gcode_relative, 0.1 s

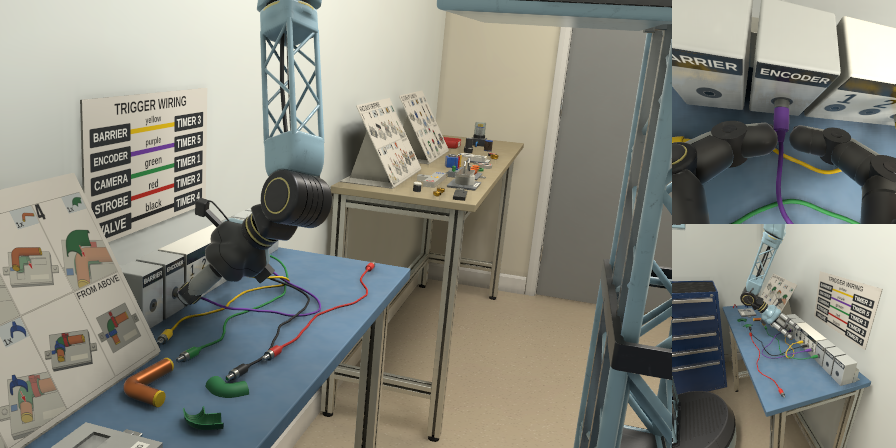R 615 -137 913, 71 -16 -69, -3 -98 19, 9, tips 0 -18 158, 30 126 156, 0 15 161, -30 126 155. Camera 48 921 1350, 28 -93 -25, -95 -30 6

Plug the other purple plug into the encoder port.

G91 G1 X-10.8 Y6.4 Z9.2 A0.2 B0.5 C4.3 S20.2
M100 (thumb) 0.0 -2.3 -0.1
M100 (middle) 0.0 3.5 0.0
M100 (ring) 0.0 -0.9 0.5
